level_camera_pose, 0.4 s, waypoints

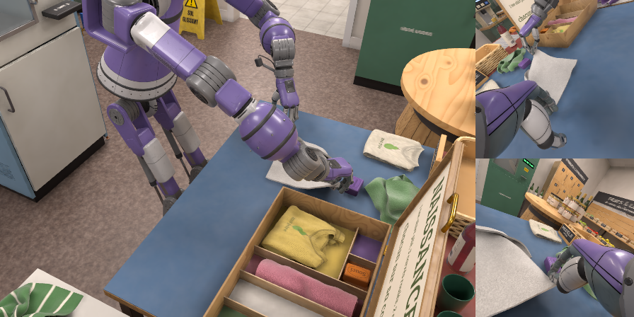R 278 851 849, 19 97 17, 88 -24 41, 0, tips 18 52 119, 23 57 125, 3 52 124, -13 50 122. L 136 840 1151, -22 97 9, -45 -18 87, 45, tips 15 -17 124, 21 -77 126, 4 -77 125, -12 -77 122. Base. Camera 1699, 0 66 75, 100 0 0
R569713462519597517588476541000t500500500i500500500m500500500r500500500 L534710538478597509455482587045t500500500i500500500m500500500r500500500 B500500500

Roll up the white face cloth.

R569714462519597516589476540000t498496502i498494498m501502500r500507500 L534710538478597509455481587045m500501500
